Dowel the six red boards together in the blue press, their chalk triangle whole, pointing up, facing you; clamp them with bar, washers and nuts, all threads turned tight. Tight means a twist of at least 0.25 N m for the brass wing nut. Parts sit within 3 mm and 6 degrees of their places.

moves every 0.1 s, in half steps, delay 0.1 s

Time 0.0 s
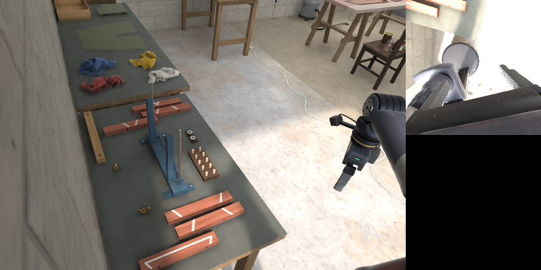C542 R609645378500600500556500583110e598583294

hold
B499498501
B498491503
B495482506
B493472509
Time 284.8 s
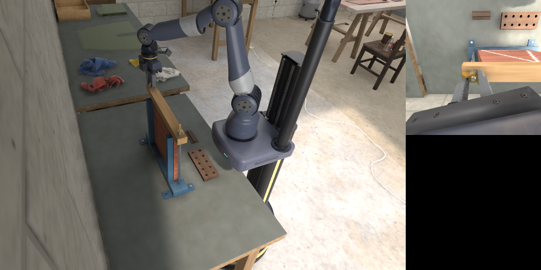C542 R452670523500600500573500431019e526575500

hold
hold
R500500500500506500526
hold
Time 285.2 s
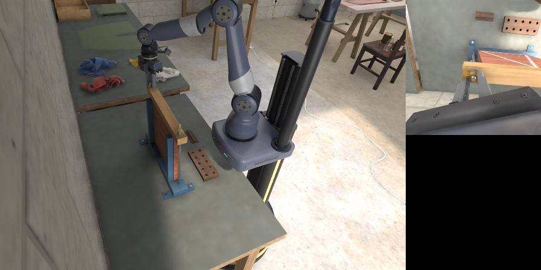C542 R452670523500600500572500431019e526575500

hold
hold
hold
hold
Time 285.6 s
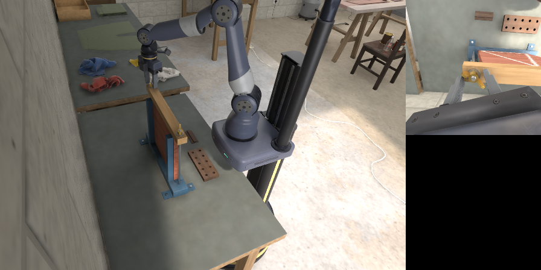C542 R451670523500600500570500429045e525575500

hold
hold
R502492501
R502482501
R502466501
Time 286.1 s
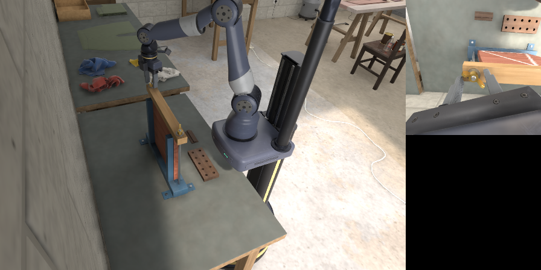C542 R452669523500600500570500429045e526575500

R502456497500494500500
R509462479500472500500
R515476459501446498500
R524486442501424498500
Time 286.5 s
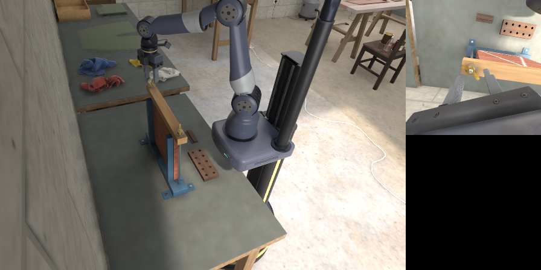C542 R453661519501600500584500445045e531573498

R529492430499414497500
R532494425499408497500
R532496423499406497500
R533498421499406497500
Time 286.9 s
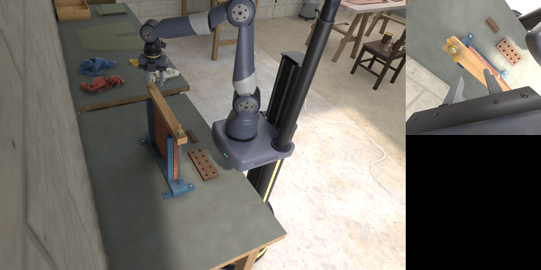C542 R459660503501600501600498509045e538571493

R535498420498406496500
R535498420498408496500
R535500420497408498500
R534500422497406498500
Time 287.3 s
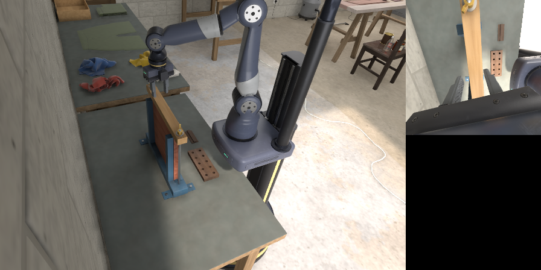C542 R467660485502600502570497571045e545570490

R537500421497404498500
R537500421497406498500
R538502424497408498500
R538502424497406498500
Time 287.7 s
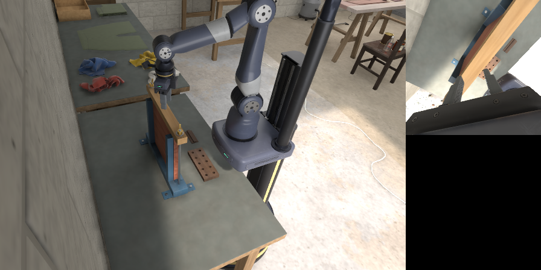C542 R475660468502600502506498600045e550570489

R537502426496406499500
R537502429496406499500
R538502431497408501500
R533504438497414501500
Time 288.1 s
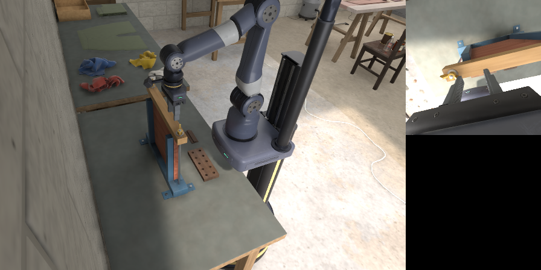C542 R483660452501600501440500580045e553570489

R530508448497422501500
R522520462497442501500
R513530477498462499500
R505534492500482500500
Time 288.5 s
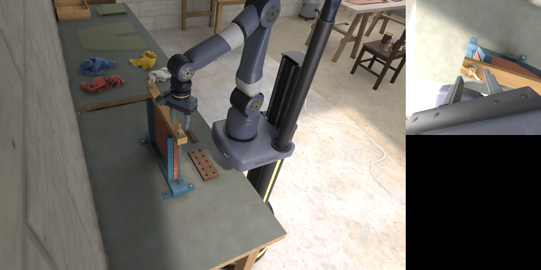C542 R488664443500600500411500546045e552570488

R501532498
R500524500
R499514502
hold
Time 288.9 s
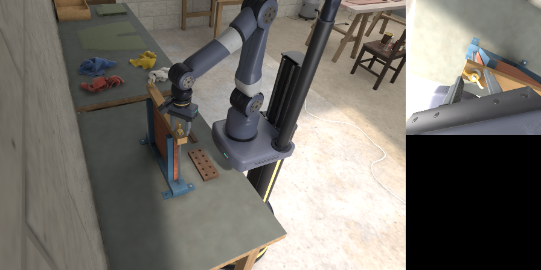C542 R489670443500600500410500544045e550570486

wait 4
R501500503
hold
hold
hold
R499500502500500500460
R499500502500500500460
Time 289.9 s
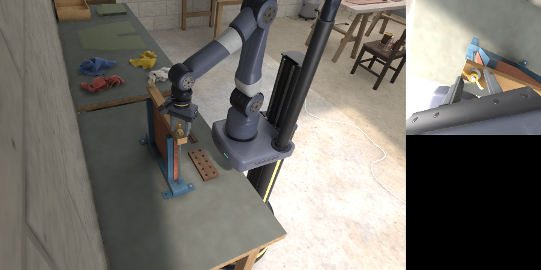C542 R489670443500600500410500544043e550570486

R499500502500500500460
R500498500500500500466
hold
hold
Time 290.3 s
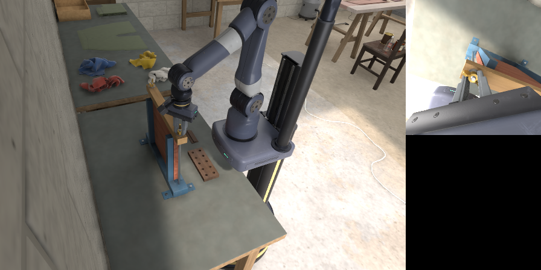C542 R488670443500600500410500544019e550570486

R499498502498518499500
R499498502498550499500
R497500501500574500500
R497500501499582502500
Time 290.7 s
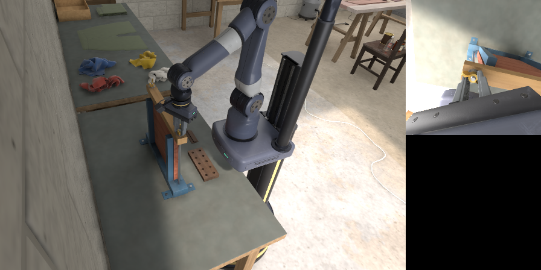C542 R488670443501600500428501569019e549570486

R497500501499584502500
R497500501499586502500
R497500501499586502500
R499500502501584503500
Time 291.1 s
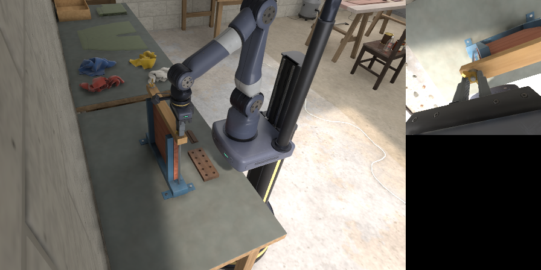C542 R489670443501600500481500598019e549570486

R499500502502572501500
R499500502500554500500
R499500502500538500500
R499500502500532500500
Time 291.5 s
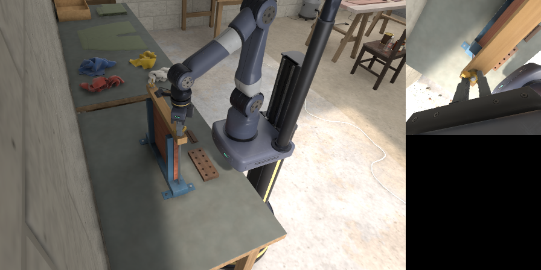C542 R489670443500600500519500598019e549570486

R499500502500532500500
R499500502502532501500
R499500502502532501500
R499500502499532502500
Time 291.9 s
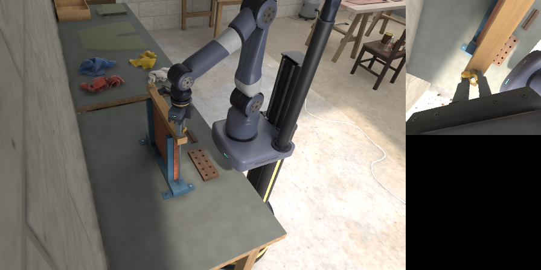C542 R489670443500600500538500592019e549570486

R499500502499532502500
R499500502500534500500
R499500502500534500500
R499500502502534501500
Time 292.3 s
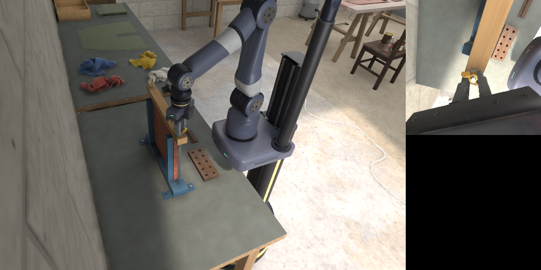C542 R488670443500600500556500583019e549570486

R499500502502526501500
R499500502500516500500
hold
hold
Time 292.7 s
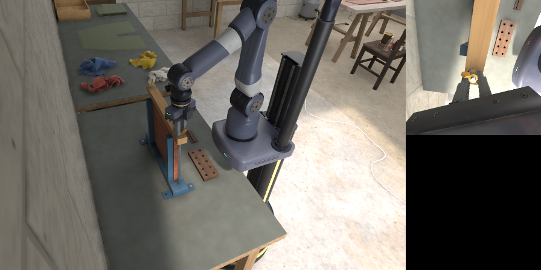C542 R488670443500600500564500577019e549570486

R499500502500520500500
R499500502500534500500
R499500502500540500500
R499500502500540500500
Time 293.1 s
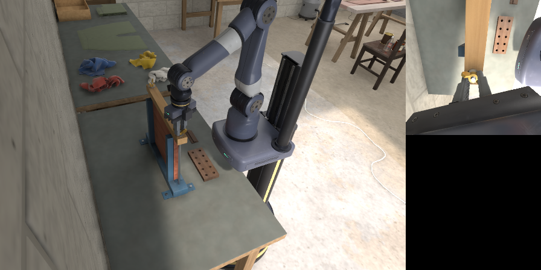C542 R488670443501600500576500566019e549570486

R499500502502540501500
R499500502502540501500
R499500502499540502500
R499500502499540502500
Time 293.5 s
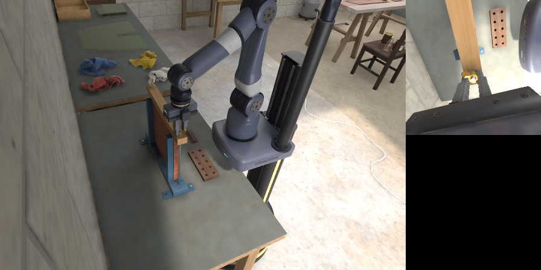C542 R488670443500600500589500545019e549570486

R499500502500542500500
R499500502500542500500
R499500502500542500500
R499500502500540500500
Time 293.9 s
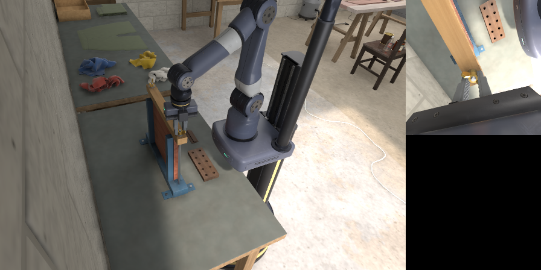C542 R488670443500600500598500522019e549570486

R499500502500542500500
R499500502500540500500
R499500502500534500500
R499500502500498500500
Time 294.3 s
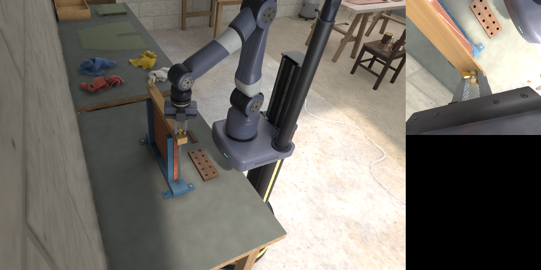C542 R488670443500600500600500502022e549570486

hold
hold
hold
hold
R500500500500508500525
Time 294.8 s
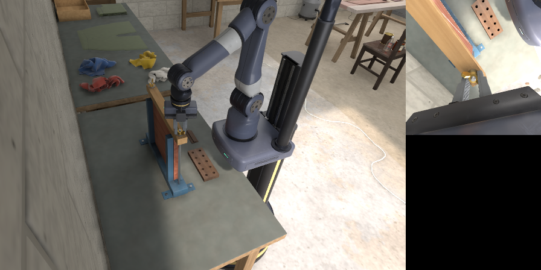C542 R488670443500600500600500509020e549570486

hold
hold
hold
hold
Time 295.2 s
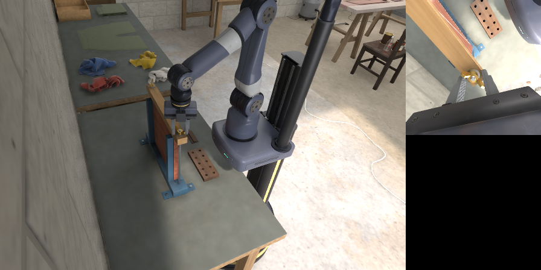C542 R488670442500600500600500506044e549570486

hold
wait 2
R501492503
R501486503
R501474503
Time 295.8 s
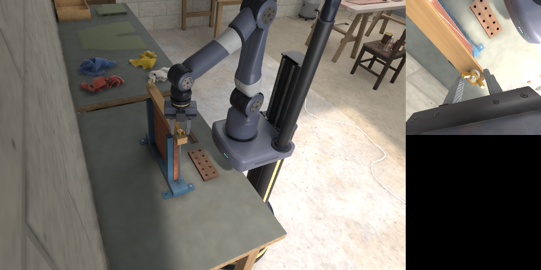C542 R488669443500600500600500506045e550570486

R501464503
R508454510499498502500
R517450521
R538454541
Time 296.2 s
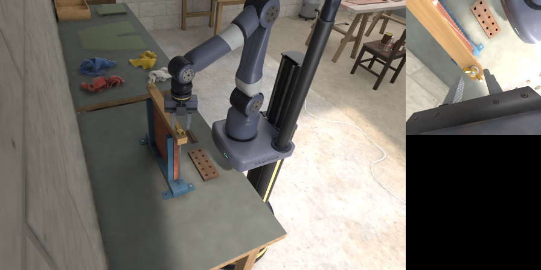C542 R490661444499600499600501507045e556569491

R555462558
R562470562
R559478560501502498500
R543486545
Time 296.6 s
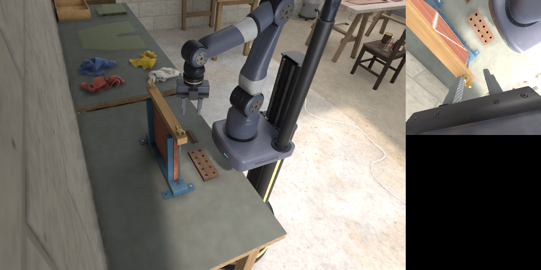C542 R501653456499600499600501507045e573571501

R527492527
R513498513
R502500504501500498500
hold
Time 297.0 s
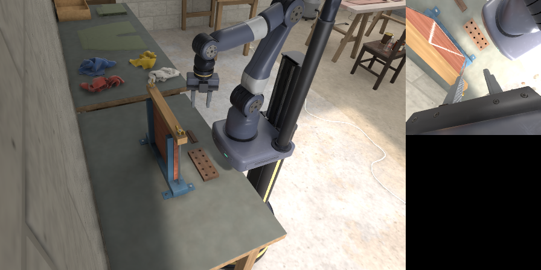C542 R506651461500600499600500506045e578573503

hold
hold
hold
hold
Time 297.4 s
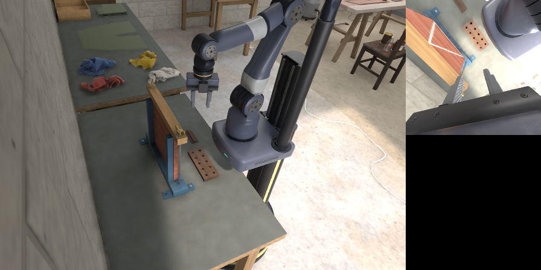C542 R506651461500600500600500506045e577573503

hold
hold
hold
hold
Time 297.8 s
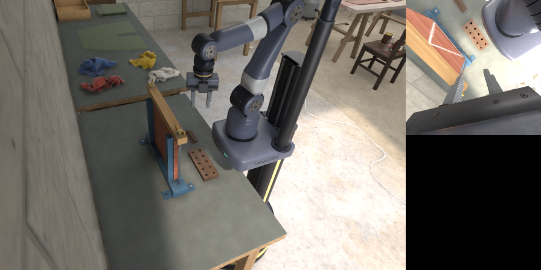C542 R506651461500600500600500506045e577573503

hold
hold
hold
hold
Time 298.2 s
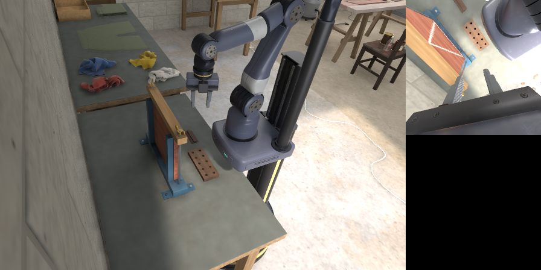C542 R506651461500600500600500506045e577573503

done
